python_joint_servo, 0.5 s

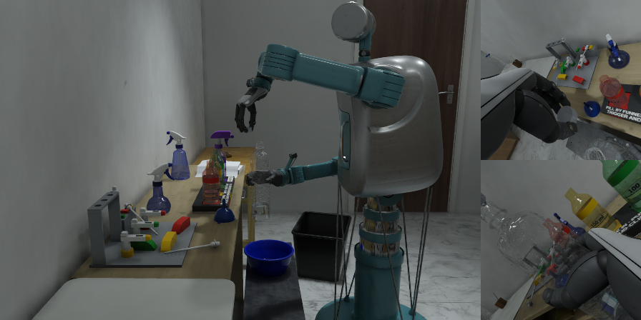R joints 0 5 -27 98 107 -17 -13, 436 45 848, 17 98 7, 99 -17 -3, 39, tips 14 16 123, 20 75 125, 3 66 128. L joints 114 9 -94 100 81 -115 140, 474 60 1033, 0 0 -100, -58 -82 0, 23, tips 15 -25 124, 24 -63 125, 6 -63 125. Torso joints 268. Base. Camera 401 1464 1225, 7 -98 -21, -100 -7 -2
right.servo_j([0.001, 0.091, -0.471, 1.707, 1.872, -0.290, -0.232])
right.gripper.move(0.039)
right.move_thumb(0.014, 0.016, 0.123)
right.move_index(0.020, 0.075, 0.125)
right.move_middle(0.003, 0.066, 0.128)
left.servo_j([1.991, 0.164, -1.646, 1.742, 1.416, -2.009, 2.437])
left.gripper.move(0.023)
left.move_thumb(0.015, -0.025, 0.124)
left.move_index(0.024, -0.063, 0.125)
left.move_middle(0.006, -0.063, 0.125)
torso.move(0.268)
base.move(0.000, 0.000, 0.000)

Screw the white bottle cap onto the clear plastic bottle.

right.servo_j([0.006, 0.088, -0.486, 1.706, 1.859, -0.265, -0.230])
right.gripper.move(0.025)
right.move_thumb(0.015, 0.040, 0.119)
right.move_index(0.020, 0.066, 0.124)
right.move_middle(0.005, 0.048, 0.122)
left.servo_j([1.996, 0.159, -1.652, 1.742, 1.421, -2.007, 2.445])
left.gripper.move(0.008)
left.move_thumb(0.016, -0.044, 0.120)
left.move_index(0.022, -0.055, 0.122)
left.move_middle(0.006, -0.055, 0.122)
